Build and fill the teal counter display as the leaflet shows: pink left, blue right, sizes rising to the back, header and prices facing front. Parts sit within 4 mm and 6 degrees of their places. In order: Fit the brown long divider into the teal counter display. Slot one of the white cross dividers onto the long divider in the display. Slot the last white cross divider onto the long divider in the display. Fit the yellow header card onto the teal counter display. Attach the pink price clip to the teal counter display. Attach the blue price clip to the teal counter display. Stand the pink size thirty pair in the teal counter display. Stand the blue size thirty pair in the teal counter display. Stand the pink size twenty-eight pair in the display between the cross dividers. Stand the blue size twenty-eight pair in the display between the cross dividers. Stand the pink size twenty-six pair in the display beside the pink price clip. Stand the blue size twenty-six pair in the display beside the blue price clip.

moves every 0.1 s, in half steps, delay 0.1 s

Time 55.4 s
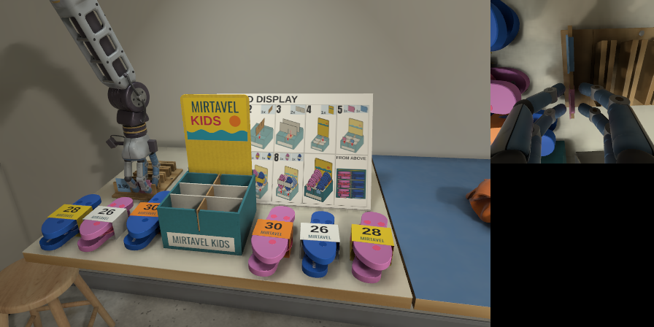C524 R422608464500600500521500598017t519484647i518517647m482516647r482483647e397462427

Rt500506500i500494500m500494500r500507500
Rt500506500i500494500m500494500r500507500
Rt500506500i500494500m500494500r500506500
Rt500506497i500492496m500491496r500509496
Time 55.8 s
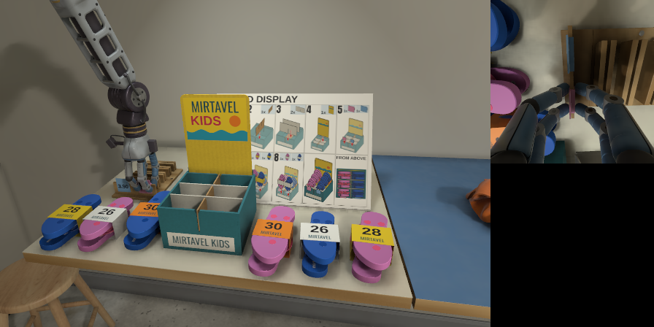C524 R422608464500600500521500598005t519490648i518511648m482510648r482489648e397462427

Rt500517491i500475486m500475486r500525486
Rt500527482i500462473m500462473r500538473
Rt500530480i500459470m500459469r500541469
R500496500t500529481r500540471
R500480500m500460470
R503464499
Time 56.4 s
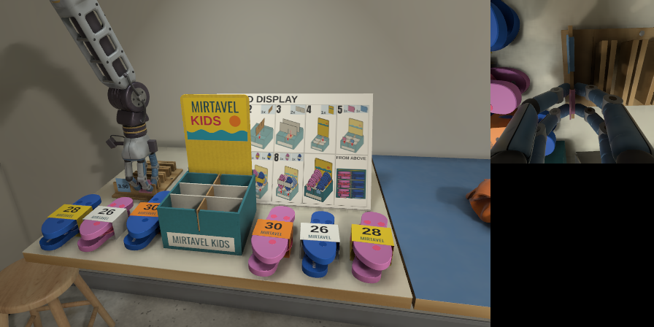C524 R422608464500600500521500598001t519492646i518509646m482508646r482491646e397462427

R512452489
R524446478
R540440462500500500500
R551436447
